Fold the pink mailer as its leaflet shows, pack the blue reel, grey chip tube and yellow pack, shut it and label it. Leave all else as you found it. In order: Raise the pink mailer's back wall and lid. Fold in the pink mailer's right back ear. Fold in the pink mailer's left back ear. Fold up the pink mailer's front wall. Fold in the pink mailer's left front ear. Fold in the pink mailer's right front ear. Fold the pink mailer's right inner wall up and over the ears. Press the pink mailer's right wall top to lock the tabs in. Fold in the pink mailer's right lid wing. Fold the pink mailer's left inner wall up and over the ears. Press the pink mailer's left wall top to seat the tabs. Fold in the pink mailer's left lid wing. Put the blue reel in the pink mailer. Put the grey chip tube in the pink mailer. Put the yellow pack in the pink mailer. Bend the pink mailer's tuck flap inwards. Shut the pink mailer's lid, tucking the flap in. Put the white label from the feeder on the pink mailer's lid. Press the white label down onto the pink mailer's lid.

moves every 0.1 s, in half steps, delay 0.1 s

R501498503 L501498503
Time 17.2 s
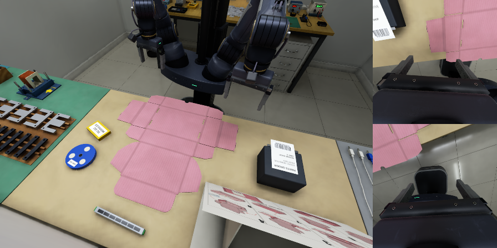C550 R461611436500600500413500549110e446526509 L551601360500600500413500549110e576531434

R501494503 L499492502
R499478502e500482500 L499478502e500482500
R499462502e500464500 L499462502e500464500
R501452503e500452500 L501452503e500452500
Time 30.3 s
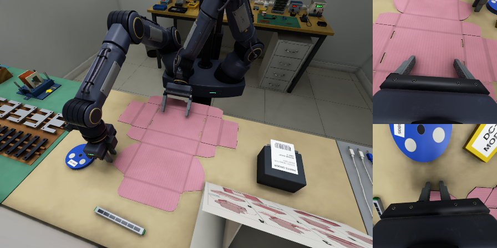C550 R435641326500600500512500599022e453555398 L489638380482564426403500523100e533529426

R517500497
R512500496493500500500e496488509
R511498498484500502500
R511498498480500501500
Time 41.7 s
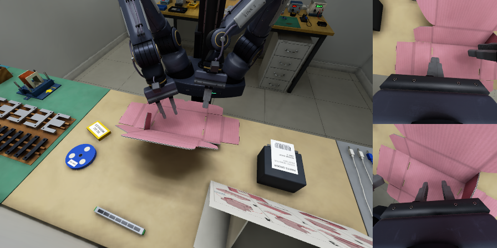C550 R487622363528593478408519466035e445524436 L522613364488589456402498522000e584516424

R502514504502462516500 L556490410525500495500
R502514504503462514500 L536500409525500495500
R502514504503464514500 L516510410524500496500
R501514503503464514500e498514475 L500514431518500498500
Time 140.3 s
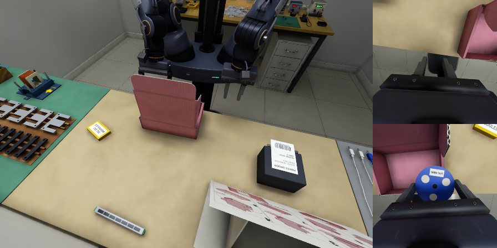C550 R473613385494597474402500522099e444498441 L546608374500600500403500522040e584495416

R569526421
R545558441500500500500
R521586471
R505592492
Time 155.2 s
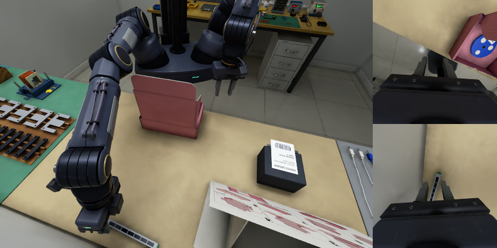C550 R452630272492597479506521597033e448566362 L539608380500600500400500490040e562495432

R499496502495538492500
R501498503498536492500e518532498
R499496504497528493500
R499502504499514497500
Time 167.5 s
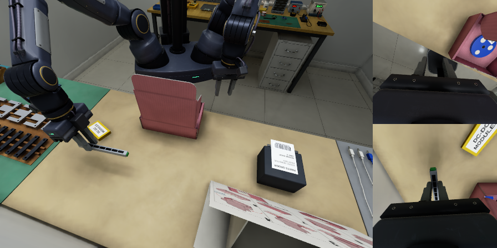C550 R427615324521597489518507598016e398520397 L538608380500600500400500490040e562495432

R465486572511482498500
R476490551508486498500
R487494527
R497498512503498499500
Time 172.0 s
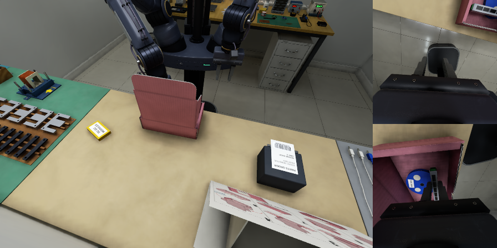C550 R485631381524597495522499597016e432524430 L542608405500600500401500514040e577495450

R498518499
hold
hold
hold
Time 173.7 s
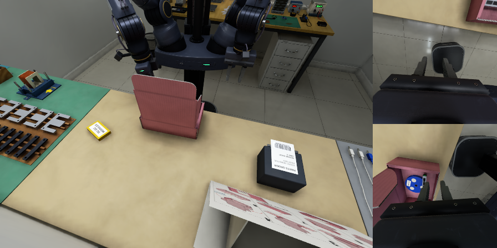C550 R466613394519598498495503600028e422511451 L553608404500600500403500522040e582495452

R413502458496460509540e472532489
R415502440496460509540
R418502435496460509540
R418502432496460509540
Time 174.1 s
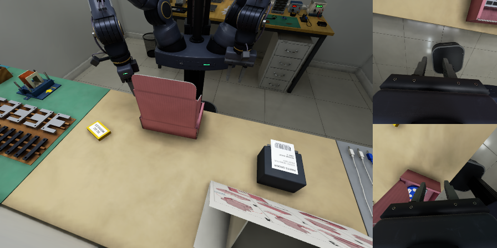C550 R448613386513599500467504594054e416517450 L553608403500600500402500522040e583495452

R416502431496460509536
R416502431496460509500
R418504432496460509500
R419508430496460509500e495562456
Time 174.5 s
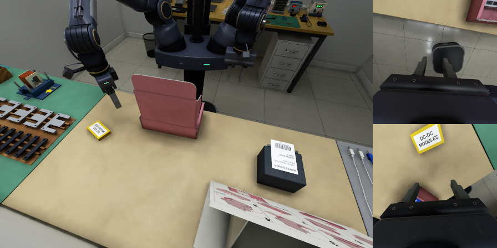C550 R430614372507600501441503581088e413526443 L553608404500600500403500522040e583495452

R422516433496462509500
R442546450497472508500
R468574472497482505500
R488576490
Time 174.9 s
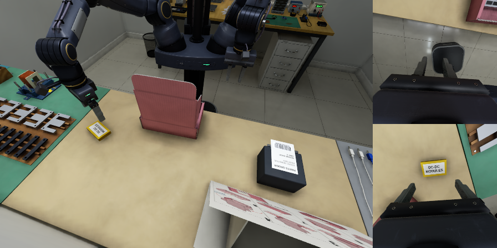C550 R415618359501600501423500564104e413538434 L553608403500600500403500522040e583495452

R497554498
R502528501
R502510501
hold
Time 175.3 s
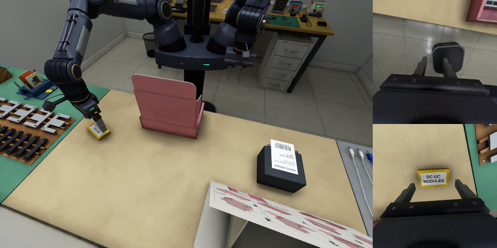C550 R413631357500600500421500561104e413545432 L553608404500600500403500522040e583495452

hold
R503506499500502500500
R502518497500504500500
R502530497500506500500
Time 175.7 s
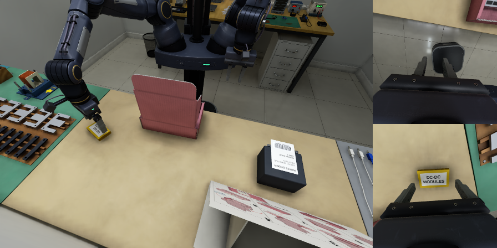C550 R413631357500600500421500561104e413546431 L553608404500600500402500522040e583495452

R502534497500506500500
R501530498
R502524501
R501512503
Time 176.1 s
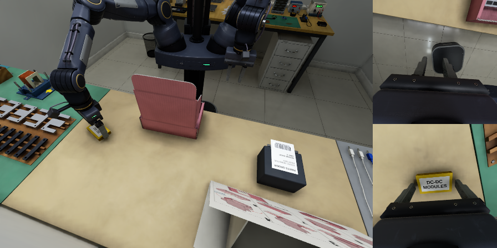C550 R413638356500600500423500564104e413550429 L553608404500600500403500522040e583495452

hold
hold
R502498501500500500497
hold
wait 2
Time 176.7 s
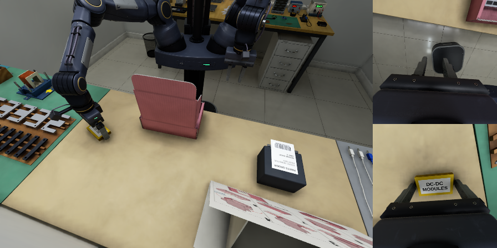C550 R413640356500600500423500564104e413551429 L553608404500600500402500522040e583495452

hold
R501498503500500500497
hold
R501498503500500500497
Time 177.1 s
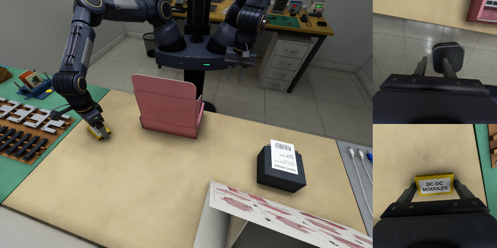C550 R413640356500600500423500564098e413551429 L553608404500600500403500522040e583495452

hold
R502498501500500500497
hold
R502498501499500502497
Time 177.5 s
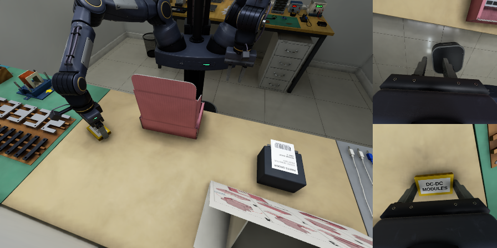C550 R413640356500600500423500564092e413551429 L553608404500600500403500522040e583495452

Re497506501
R501498503500500500497
hold
hold
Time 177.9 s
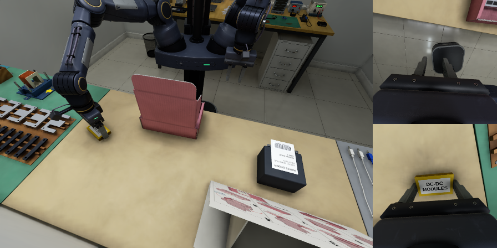C550 R413640356500600500423500564089e413551429 L553608404500600500402500522040e583495452

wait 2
R502480501
R502458501
R502428501
R504408505
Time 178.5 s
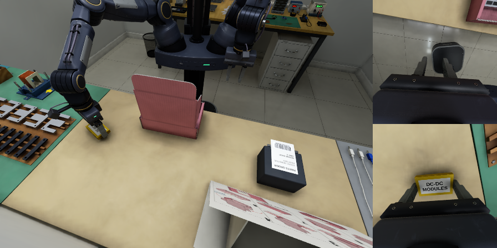C550 R413636356500600500423500564089e413550430 L553608403500600500402500522040e583495452

R515400514500498500500
R530404527500494500500
R555436548500490500500e495438540
R573470567500488500500e493444543
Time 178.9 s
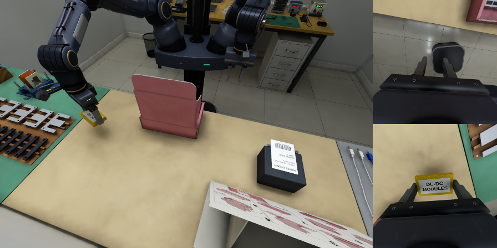C550 R416618359500600500422500563089e414537434 L553608404500600500403500522040e583495452

R583490578500486500500e497448541
R587494578500486500500e504452538
R589494580500486500500
R587494578501486498500
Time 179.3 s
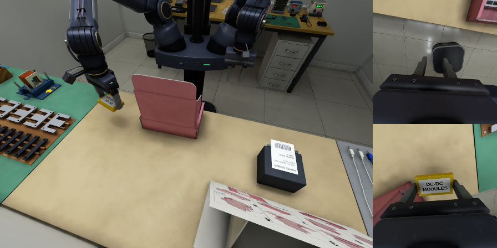C550 R432614373500600499417500555089e413526443 L553608404500600500402500522040e583495452

R586492577501484498500
R585494575501484498500
R594496561500484500500e521478501
R601498542500484500500e525492480
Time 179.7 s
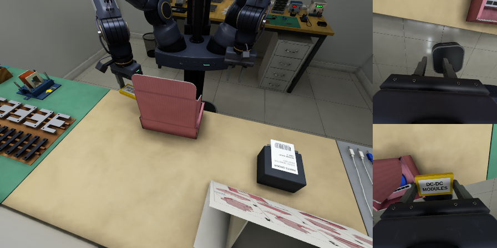C550 R449613388500600500411500546089e417517449 L553608404500600500403500522040e583495452

R605500504502484501500e534512451
R600502467503484499500
R598504442501484498500
R587506428498484499500
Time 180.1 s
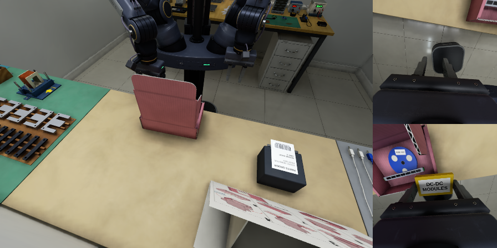C550 R470613390499600500407499536089e423518441 L553608404500600500402500522040e583495452

R571510417498486499500
R560518412500486500500
R540548431500490500500e542566439
R524576456498494499500e527566451
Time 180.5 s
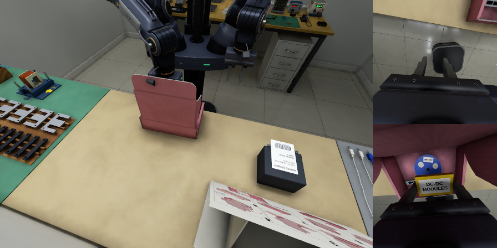C550 R485616373500600500403500526089e435528426 L553608404500600500403500522040e583495452

R508582481e512556467
R501570496e507542478
R499552502
R499538502
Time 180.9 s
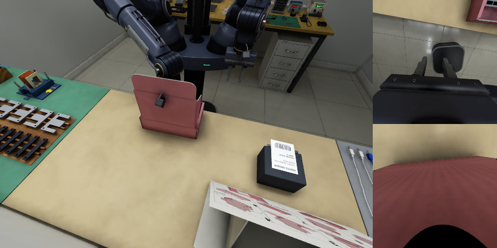C550 R489631367500600500403500523089e439539418 L553608404500600500402500522040e583495452

R499520502
hold
hold
hold
hold
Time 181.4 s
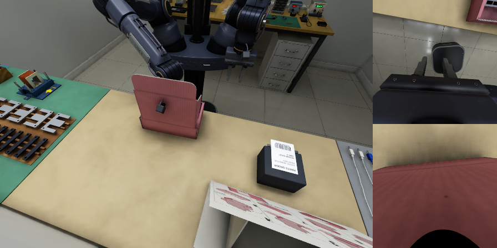C550 R488636367500600500403500523089e439542417 L553608404500600500402500522040e583495452

R501498503500498500513
hold
hold
hold
hold
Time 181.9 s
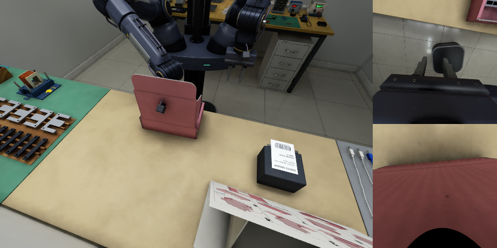C550 R488636367500600500402500522101e439542417 L553608404500600500403500522040e583495452

hold
R500492507
R502480516
R506460528
R509442542
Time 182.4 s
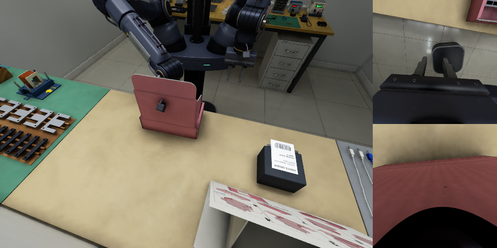C550 R489635368500600500402500522102e439540418 L553608403500600500402500522040e583495452

R512428551e488448530
R512424555e487446535
R510434547e492456531
R508450536e495468523
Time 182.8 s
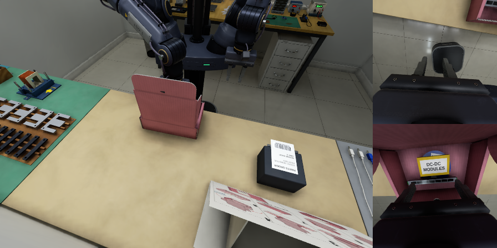C550 R491621377500600500402500522102e437529424 L553608404500600500403500522040e583495452

R505470522
R501486513
hold
hold
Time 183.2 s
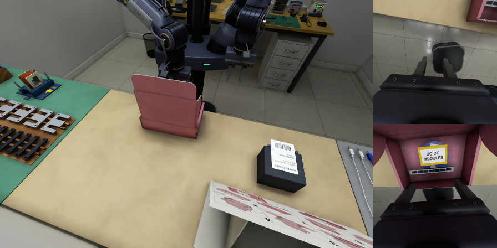C550 R492614382500600500402500522102e436524428 L553608404500600500403500522040e583495452

hold
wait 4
B496501500
B486503500
R501498503 B475505500
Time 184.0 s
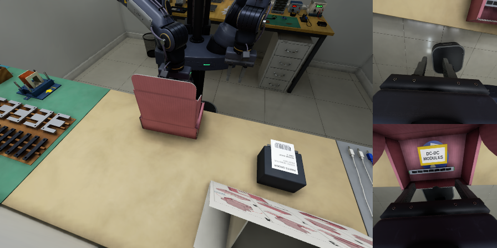C550 R492615383500600500402500522102e436524428 L553608404500600500403500522040e583495452

B474506500
B483504500
hold
hold
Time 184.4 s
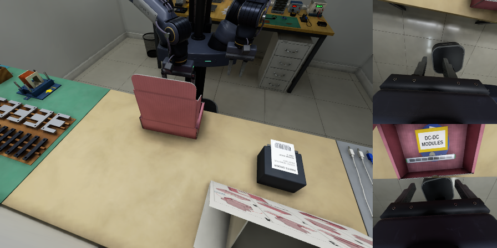C550 R495614393500600499402500522102e438524437 L556608414500600499403500522040e585495461

hold
hold
hold
hold
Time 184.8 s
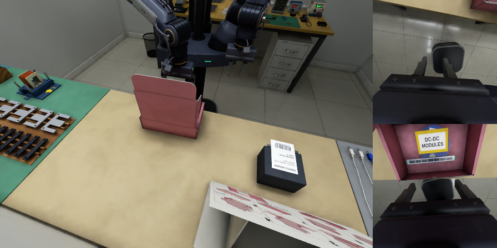C550 R494615391500600500402500522102e438525437 L556608412500600500402500522040e585495461

hold
R488498500497486498497 L484492495499506497540
R479498499493474496500 L467486485498514496500
R472498496490466493500 L443476475495524492500
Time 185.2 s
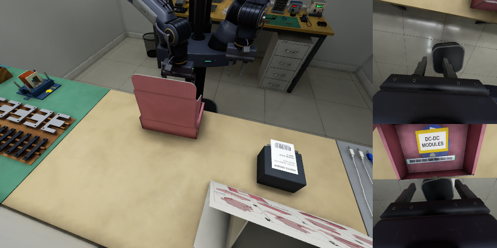C550 R494614391501600499402501519102e437524437 L555608412500600500403500523040e584495461

R473498494490464493500 L428470467495532490500
R472498496490462493500 L417464463493536488500
R473498497490462493500 L414464460493538488500
R473498497490464493500 L415464459492536487500
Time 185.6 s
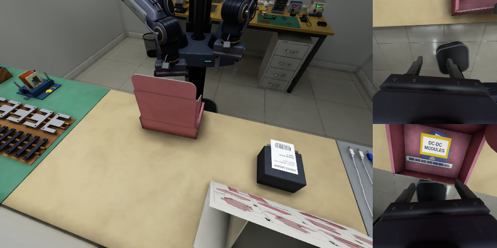C550 R488614390506600493400506494102e430524441 L541602406507600496410508543069e577496457

R474498495489464495500e460514517 L413464458492538487500
R473498497491464496497 L413462458493538488500
R473498497492464495500 L415464459494538487500
R474496495490464493497 L415464459493536488500
